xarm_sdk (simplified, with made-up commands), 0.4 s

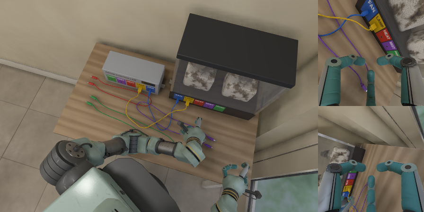R 516 -200 128, 87 14 -47, -46 -7 -88, 28, tips 0 -22 132, 20 11 132, -19 11 133. L 517 64 96, 62 34 -70, 64 28 71, 30, tips 0 23 133, 20 -12 133, -20 -12 133. Base. Camera 161 -9 1101, 28 24 -93, 72 -69 4
right.set_servo_cartesian([515.8, -199.8, 128.1, -117.8, 0.2, -80.9])
right.set_gripper_position(168)
right.move_thumb(0.0, -21.9, 132.3)
right.move_index(19.6, 11.3, 132.3)
right.move_middle(-18.6, 11.4, 132.5)
left.set_servo_cartesian([516.6, 63.9, 96.3, 134.7, -2.6, 116.3])
left.set_gripper_position(182)
left.move_thumb(0.0, 23.5, 132.9)
left.move_index(19.7, -11.6, 132.8)
left.move_middle(-20.1, -11.8, 132.8)
base.move(0.0, 0.0, 0.0)

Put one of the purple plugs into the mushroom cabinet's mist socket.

right.set_servo_cartesian([516.3, -199.6, 127.8, -117.8, 0.2, -80.9])
right.move_thumb(0.0, -21.8, 132.3)
right.move_index(19.4, 11.3, 132.3)
right.move_middle(-18.7, 12.0, 131.9)
left.set_servo_cartesian([551.0, -19.1, 60.1, 173.4, -0.8, 108.3])
left.move_thumb(0.0, 23.4, 133.6)
left.move_index(19.6, -11.5, 132.8)
left.move_middle(-20.2, -12.0, 132.9)
base.move(0.1, 0.1, 0.0)
